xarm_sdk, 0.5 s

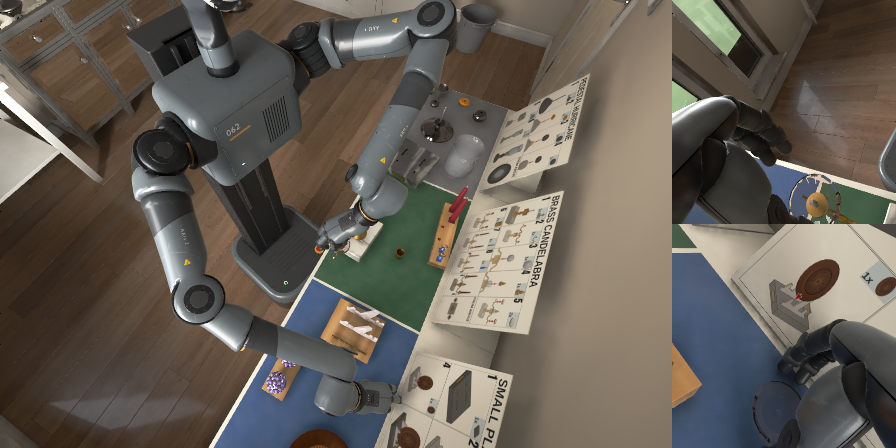R 711 -226 16, 1 1 -100, 82 57 1, 75, tips 17 1 124, 28 92 124, 6 92 124, -13 40 66. L 393 -16 215, -2 3 -100, 47 88 2, 61, tips 17 -8 124, 27 -85 125, 6 -86 125, -13 -40 67. Base. Camera 626 -284 996, -30 33 -89, 74 67 0
right.set_servo_cartesian([711.1, -226.0, 15.8, 179.2, 0.0, 124.8])
right.set_gripper_position(661)
right.move_thumb(16.7, 0.7, 123.8)
right.move_index(27.7, 91.8, 124.5)
right.move_middle(5.6, 92.0, 124.4)
right.move_ring(-13.1, 40.3, 66.2)
left.set_servo_cartesian([393.2, -16.5, 215.3, 178.9, -2.0, 152.0])
left.set_gripper_position(539)
left.move_thumb(17.0, -8.0, 123.8)
left.move_index(27.0, -85.1, 124.6)
left.move_middle(5.6, -85.7, 125.0)
left.move_ring(-13.1, -40.4, 66.8)
base.move(0.0, 0.0, 0.0)

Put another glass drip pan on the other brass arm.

right.set_servo_cartesian([711.1, -226.1, 15.0, 179.1, 0.0, 124.8])
right.set_gripper_position(535)
right.move_thumb(16.7, 6.8, 123.6)
right.move_index(26.3, 81.4, 124.5)
right.move_middle(5.6, 83.7, 124.4)
right.move_ring(-13.3, 40.6, 66.0)
left.set_servo_cartesian([393.3, -16.7, 215.1, 178.9, -2.0, 152.0])
left.set_gripper_position(536)
left.move_thumb(16.9, -8.7, 123.8)
left.move_index(27.4, -85.3, 124.6)
left.move_middle(5.6, -85.4, 125.0)
left.move_ring(-13.1, -40.4, 66.9)
